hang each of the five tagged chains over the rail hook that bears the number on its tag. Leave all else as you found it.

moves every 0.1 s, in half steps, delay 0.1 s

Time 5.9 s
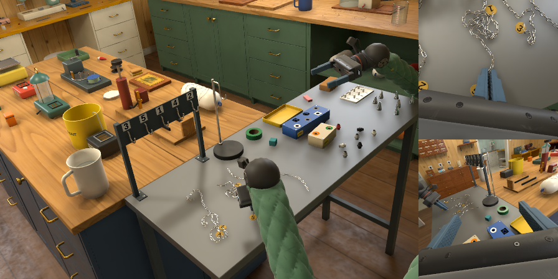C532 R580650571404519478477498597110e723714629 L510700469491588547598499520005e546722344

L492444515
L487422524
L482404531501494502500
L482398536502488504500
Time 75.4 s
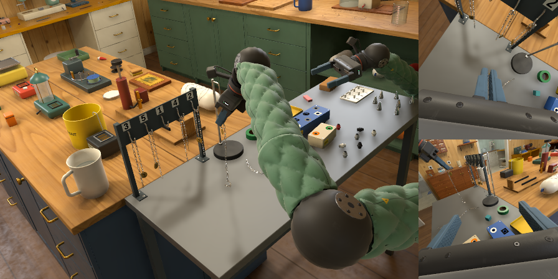C532 R580650571404519478477498597110e723714629 L489636496454584528552500585005e535610358

L418446536502506504500
L409466545502504504500e486466565
L410480549503504505500e481474570
L418490552503504505500e480476572
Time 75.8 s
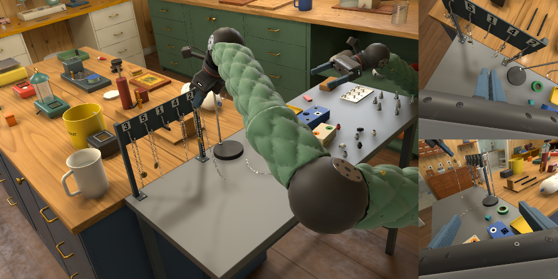C532 R580650571404519478477498597110e723714629 L474626503454583530555500583005e534603366

L430492553e483476573
L444494548
L454496543
L465496537
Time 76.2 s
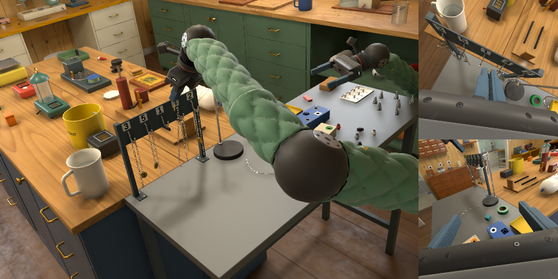C532 R580651571404519478477498597110e723714629 L458626513453582532557500582005e531598379

L474498529
L485496519
L492496511
L500494504
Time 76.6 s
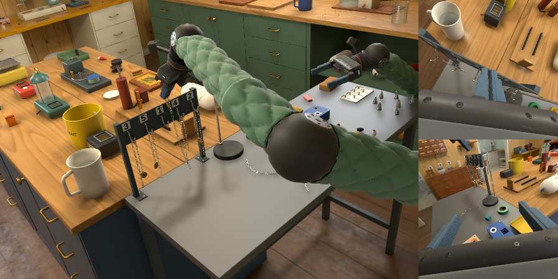C532 R580650571404519478477498597110e723714629 L451626520453582532557500582005e530596387

hold
L504496500
hold
hold
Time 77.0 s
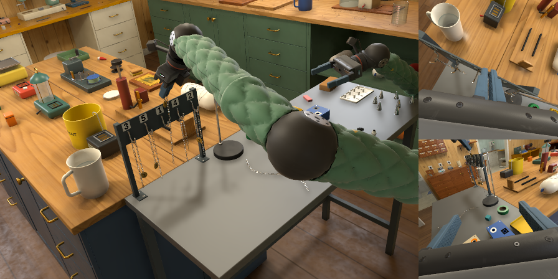C532 R580650571404519478477498597110e723714629 L451626520453582532557500582005e530595388

hold
hold
hold
hold
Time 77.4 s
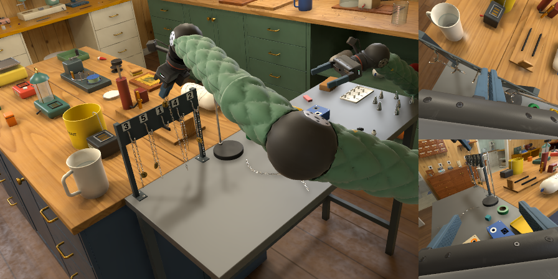C532 R580650571404519478477498597110e723714629 L451626520453582532557500582005e530595388

hold
hold
hold
hold
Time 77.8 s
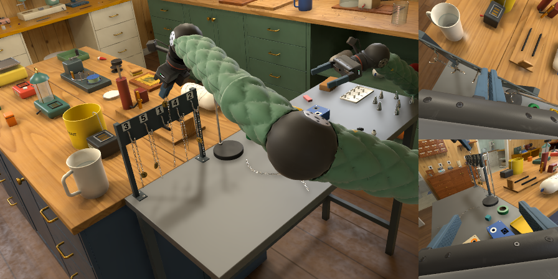C532 R580650571404519478477498597110e723714629 L451626520453582532557500582005e530595388

hold
hold
hold
hold
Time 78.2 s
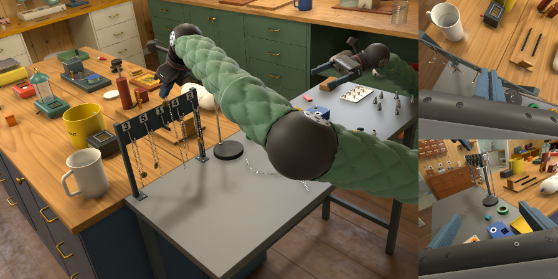C532 R580650571404519478477498597110e723714629 L451626520453582532557500582005e530595388

hold
hold
hold
hold
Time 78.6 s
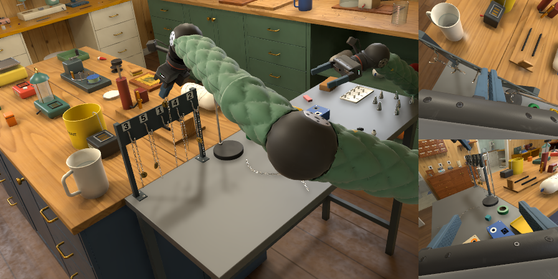C532 R580650571404519478477498597110e723714629 L451626520453582532557500582005e530595388

hold
hold
hold
L497496495
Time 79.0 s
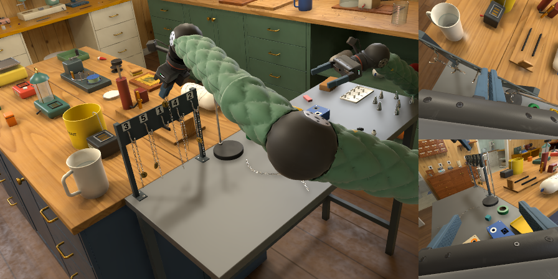C532 R580650571404519478477498597110e723714629 L451626520453582532557500582005e530595388

L492496488
L478496478
L468496467
L457504459e484528495
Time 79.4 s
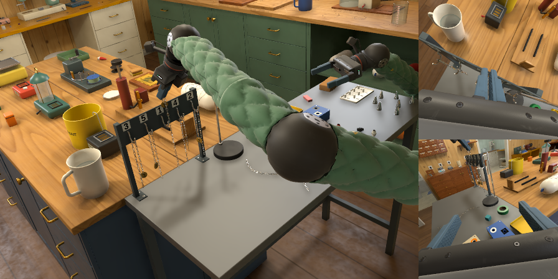C532 R580650571404519478477498597110e723714629 L447626517453582532557500582005e530597386

L455514449
L465530439501500502500
L484538432
L511546437502500504500
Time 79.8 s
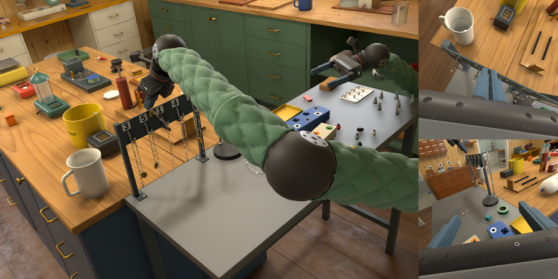C532 R580651571404519478477498597110e723714629 L439631506452582533557500582005e528605377

L531554445502500504500
L541566466502500504500
L542574486504500503500e491552469
L537574511504500503500
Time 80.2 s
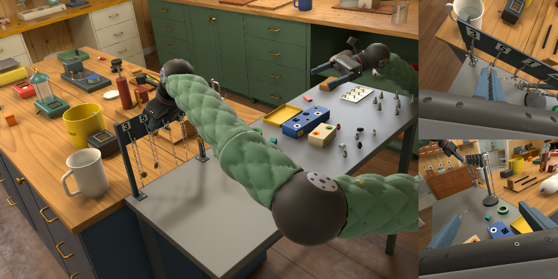C532 R580650571404519478477498597110e723714629 L443641497450580534557500582005e529613366

L529572528502500504500
L519554538
L512538537501500502500
R504496500 L504522527
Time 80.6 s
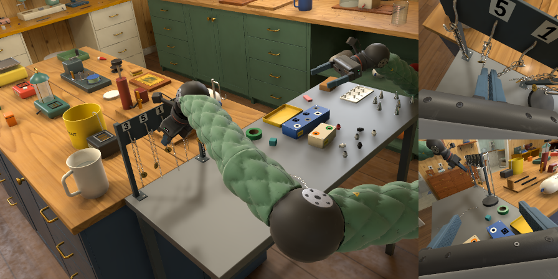C532 R580651571404519478477498597110e723714629 L449657503449578535557501582005e527617367

L504512516503502501525
L504504507
hold
L503494501
